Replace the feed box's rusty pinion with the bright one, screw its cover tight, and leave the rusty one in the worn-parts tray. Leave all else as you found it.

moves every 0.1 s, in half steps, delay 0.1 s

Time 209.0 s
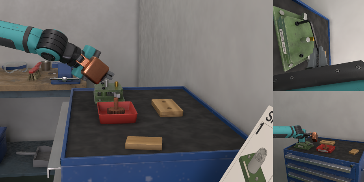C513 R478561553579549537544413522004

R498506499
R498506499
R498506499
R498506499
R496504499500502500500
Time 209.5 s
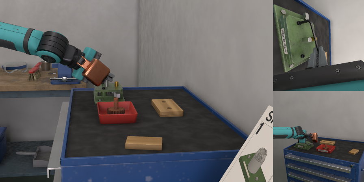C513 R478563553578549538544413523004

R489504495499514502500
R481502493498528501500
R474500490498538499500
R470498489498542499500
R471498492498538499500
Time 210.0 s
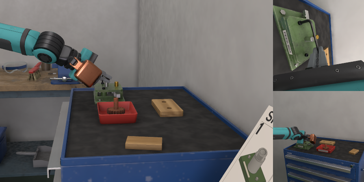C513 R476564552583550526547413516004

R473498494500534500500
R476498497499530502500
R475498499501530502500
R475498499501528502500
R475498501502530501500
